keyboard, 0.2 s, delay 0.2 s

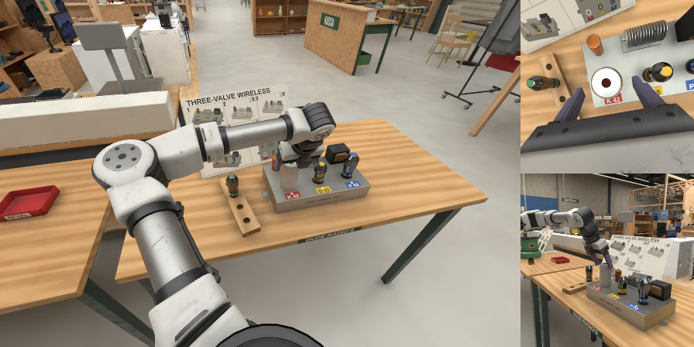R 98 431 520, -10 89 44, 97 -1 24, 86. Base. Head 6 42. Camera 595, 0 67 74, 100 0 0

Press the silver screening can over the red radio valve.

> a2 r27 s29 k1 e2 l4
